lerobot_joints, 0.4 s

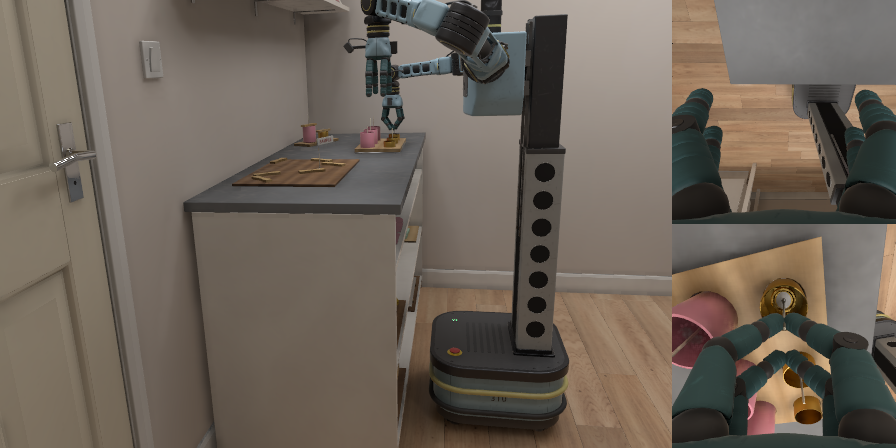R joints 71 85 -76 72 -90 84 -3, 408 -608 900, 0 0 -100, -98 20 0, 0, tips 18 -7 131, 19 8 131, -19 8 131, -19 -5 131. L joints 144 75 -117 124 -64 104 -41, 349 289 1095, 0 0 -100, 0 -100 0, 112, tips 19 66 131, 19 -66 131, -19 -66 131, -19 66 131. Torso joints 672. Base. Camera 151 1846 1171, 20 -94 -27, -98 -20 -4
{"right_j1.pos": 70.8, "right_j2.pos": 85.4, "right_j3.pos": -76.1, "right_j4.pos": 71.5, "right_j5.pos": -89.6, "right_j6.pos": 84.3, "right_j7.pos": -2.7, "right_grip.pos": 0, "right_thumb_x.pos": 18.5, "right_thumb_y.pos": -6.8, "right_thumb_z.pos": 131.0, "right_index_x.pos": 18.6, "right_index_y.pos": 7.6, "right_index_z.pos": 131.5, "right_middle_x.pos": -18.6, "right_middle_y.pos": 7.7, "right_middle_z.pos": 130.8, "right_ring_x.pos": -18.6, "right_ring_y.pos": -5.2, "right_ring_z.pos": 130.6, "left_j1.pos": 144.4, "left_j2.pos": 74.8, "left_j3.pos": -117.0, "left_j4.pos": 123.9, "left_j5.pos": -64.4, "left_j6.pos": 103.9, "left_j7.pos": -41.0, "left_grip.pos": 100, "left_thumb_x.pos": 18.6, "left_thumb_y.pos": 66.1, "left_thumb_z.pos": 131.0, "left_index_x.pos": 18.6, "left_index_y.pos": -66.1, "left_index_z.pos": 131.0, "left_middle_x.pos": -18.6, "left_middle_y.pos": -66.1, "left_middle_z.pos": 131.0, "left_ring_x.pos": -18.6, "left_ring_y.pos": 66.1, "left_ring_z.pos": 131.0, "t1.pos": 671.6, "forward.pos": 0.0, "left.pos": 0.0, "turn_left.pos": 0.0}

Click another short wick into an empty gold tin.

{"right_j1.pos": 70.5, "right_j2.pos": 85.1, "right_j3.pos": -76.3, "right_j4.pos": 71.3, "right_j5.pos": -89.5, "right_j6.pos": 83.9, "right_j7.pos": -2.8, "right_grip.pos": 0, "right_thumb_x.pos": 18.5, "right_thumb_y.pos": -3.4, "right_thumb_z.pos": 129.5, "right_index_x.pos": 18.6, "right_index_y.pos": 1.4, "right_index_z.pos": 128.7, "right_middle_x.pos": -18.6, "right_middle_y.pos": 4.6, "right_middle_z.pos": 129.2, "right_ring_x.pos": -18.6, "right_ring_y.pos": -1.5, "right_ring_z.pos": 129.0, "left_j1.pos": 144.4, "left_j2.pos": 74.8, "left_j3.pos": -117.0, "left_j4.pos": 123.9, "left_j5.pos": -64.4, "left_j6.pos": 103.9, "left_j7.pos": -41.0, "left_grip.pos": 100, "left_thumb_x.pos": 18.6, "left_thumb_y.pos": 66.1, "left_thumb_z.pos": 131.0, "left_index_x.pos": 18.6, "left_index_y.pos": -66.1, "left_index_z.pos": 131.0, "left_middle_x.pos": -18.6, "left_middle_y.pos": -66.1, "left_middle_z.pos": 131.0, "left_ring_x.pos": -18.6, "left_ring_y.pos": 66.1, "left_ring_z.pos": 131.0, "t1.pos": 671.6, "forward.pos": 0.0, "left.pos": 0.0, "turn_left.pos": 0.0}
